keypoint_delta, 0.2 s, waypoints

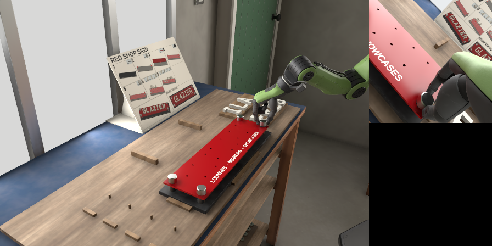R 282 510 1025, 0 100 0, -97 1 24, 8, tips 11 30 125, 18 60 126, 6 45 69, -10 42 62. Base. Camera 579, 0 45 89, 100 -1 0

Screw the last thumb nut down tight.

R500499499504500499495500501t504498500i497503500m500500499r500500500 B499500500
